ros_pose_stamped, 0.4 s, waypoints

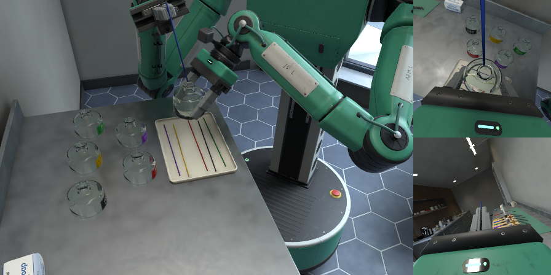R 580 -115 361, 64 71 31, 77 -59 -24, 2. L 531 -113 133, 62 -35 -70, -50 -86 -1, 75. Camera 1110 282 610, -66 -40 -63, -51 86 0
right_pose: {position: {x: 0.5802, y: -0.1149, z: 0.3605}, orientation: {x: -0.564, y: -0.169, z: -0.691, w: 0.420}}
right_gripper: {position: 0.0018}
left_pose: {position: {x: 0.5309, y: -0.1134, z: 0.1330}, orientation: {x: 0.890, y: -0.243, z: 0.375, w: 0.096}}
left_gripper: {position: 0.0749}

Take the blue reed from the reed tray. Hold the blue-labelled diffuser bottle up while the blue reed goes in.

right_pose: {position: {x: 0.5645, y: -0.1167, z: 0.3162}, orientation: {x: -0.563, y: -0.169, z: -0.691, w: 0.420}}
right_gripper: {position: 0.0004}
left_pose: {position: {x: 0.5306, y: -0.1136, z: 0.1335}, orientation: {x: 0.890, y: -0.243, z: 0.375, w: 0.096}}
left_gripper: {position: 0.0649}
